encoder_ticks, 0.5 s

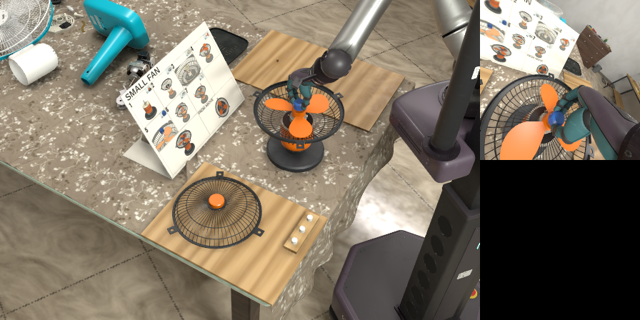R joints -14 52 56 122 72 -61 -53, 337 338 209, -1 1 -100, 98 22 0, 23, tips 14 25 124, 23 61 125, 6 64 125, -10 43 56, -22 42 51. Torso joints 790. Base. Camera -838 946 1391, 64 -23 -74, -35 -94 -1
1893,2636,2685,3431,2867,1356,1443,23,14,25,124,23,61,125,6,64,125,-10,43,56,-22,42,51,790,0,0,2048

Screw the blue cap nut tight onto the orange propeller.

1737,2738,2661,3155,3283,1021,1863,8,18,48,118,21,49,121,6,56,123,-10,43,56,-21,42,51,790,0,0,2048
